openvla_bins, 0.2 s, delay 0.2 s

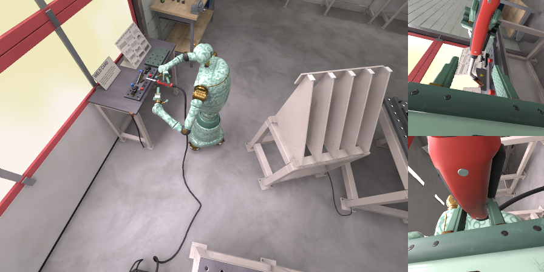R -331 -483 1592, 36 83 -43, -18 52 84, 34. L -409 -404 1543, -8 -88 47, -7 47 88, 62. Base. Camera 1351, 8 -48 -87

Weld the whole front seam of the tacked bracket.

125 129 132 129 127 126 1 127 120 136 127 131 134 144 128 128 128
